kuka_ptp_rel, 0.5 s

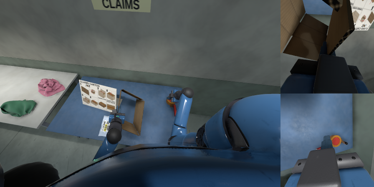R joints 30 0 117 22 -100 -97, 460 -346 278, 41 18 -89, 89 -31 34, 0. L joints -40 -28 135 -39 -53 -153, 415 78 357, 90 -10 -42, 21 95 23, 7. Torso joints 826. Base. Head -12 56. Camera 97 -15 980, 55 -12 -83, -21 -98 0

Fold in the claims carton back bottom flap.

R: PTP_REL {A1 0.18, A2 -0.14, A3 0.23, A4 0.11, A5 -0.08, A6 -0.11}
L: PTP_REL {A1 6.32, A2 9.51, A3 -2.94, A4 19.05, A5 -16.77, A6 -10.17}
L: GRIP(1.4)
SET_base({forward 0.0, left 0.1, turn_left 0.00})
